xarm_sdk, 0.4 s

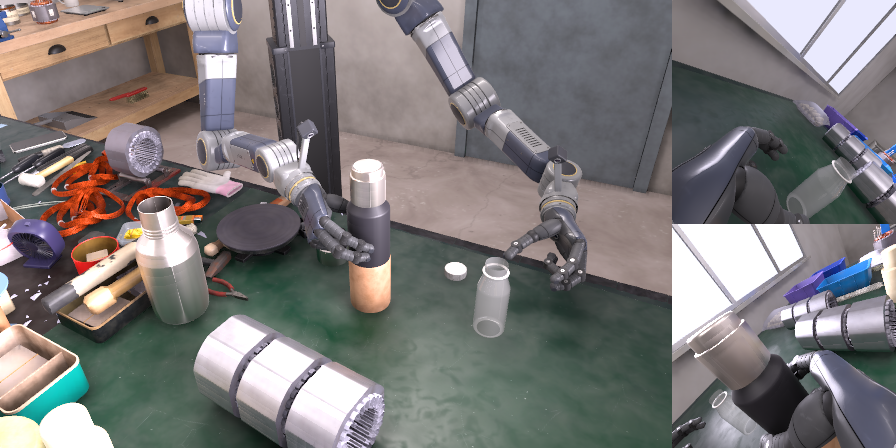R 609 -31 139, 46 80 -37, 87 -50 0, 69, tips 16 5 124, 24 88 126, 6 90 126, -11 43 56, -22 42 51. L 697 222 83, 33 -91 -26, -94 -34 -1, 77, tips 15 -1 124, 24 -93 125, 6 -93 125, -10 -40 66, -21 -40 60. Camera 1317 -234 646, -82 17 -55, 24 97 -5
right.set_servo_cartesian([608.5, -30.5, 139.5, -179.4, -68.1, 59.4])
right.set_gripper_position(610)
right.move_thumb(15.5, 5.1, 124.3)
right.move_index(23.9, 88.2, 125.7)
right.move_middle(5.9, 89.8, 125.6)
right.move_ring(-10.5, 42.9, 55.8)
right.move_little(-22.0, 41.6, 50.7)
left.set_servo_cartesian([696.8, 221.7, 82.6, -178.7, -74.9, -71.1])
left.set_gripper_position(683)
left.move_thumb(15.0, -0.7, 124.3)
left.move_index(23.6, -93.2, 125.3)
left.move_middle(5.9, -92.5, 125.3)
left.move_ring(-9.8, -40.3, 66.0)
left.move_little(-21.5, -39.5, 59.6)

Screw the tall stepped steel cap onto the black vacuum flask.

right.set_servo_cartesian([608.5, -30.6, 139.4, -179.3, -68.1, 59.2])
right.set_gripper_position(850)
right.move_thumb(15.5, -11.6, 123.4)
right.move_index(23.9, 105.3, 124.6)
right.move_middle(5.9, 105.1, 125.9)
right.move_ring(-10.5, 40.4, 63.4)
right.move_little(-21.2, 39.5, 56.7)
left.set_servo_cartesian([696.8, 221.7, 82.7, -178.7, -74.9, -71.1])
left.set_gripper_position(687)
left.move_thumb(14.9, -0.7, 124.3)
left.move_index(23.8, -93.5, 125.9)
left.move_middle(5.9, -93.4, 125.3)
left.move_little(-21.3, -39.5, 59.7)
